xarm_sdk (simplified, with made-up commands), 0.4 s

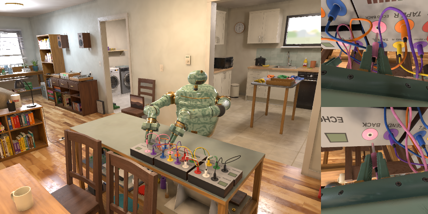R 776 -142 129, 58 6 -81, -6 100 2, 12. L 751 11 127, 45 -32 -83, 60 80 1, 12. Base. Camera 1949 523 758, -87 -41 -28, -42 90 -3
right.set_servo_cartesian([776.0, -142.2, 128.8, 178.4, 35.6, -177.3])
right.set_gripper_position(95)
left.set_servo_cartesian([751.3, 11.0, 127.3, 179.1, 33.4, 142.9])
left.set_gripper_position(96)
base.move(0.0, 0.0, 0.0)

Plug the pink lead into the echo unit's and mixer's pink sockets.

right.set_servo_cartesian([776.3, -145.3, 116.8, 178.0, 35.2, -177.5])
right.set_gripper_position(0)
left.set_servo_cartesian([751.4, 11.6, 119.2, 179.2, 33.4, 142.9])
left.set_gripper_position(0)
base.move(-0.1, 0.0, 0.0)
